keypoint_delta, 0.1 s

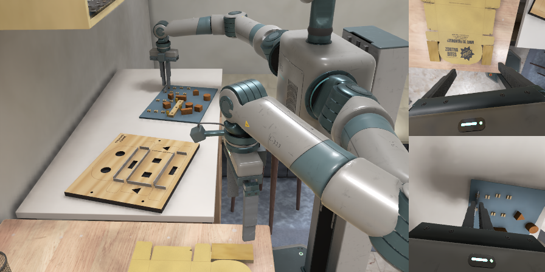R -203 712 1760, 0 100 0, 97 0 -25, 12. L 62 554 634, 0 100 0, -16 0 99, 128. Base. Camera 761, -1 50 87, 100 3 0

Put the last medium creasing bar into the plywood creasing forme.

R500511501500501499500501499 L500500500 B500500500
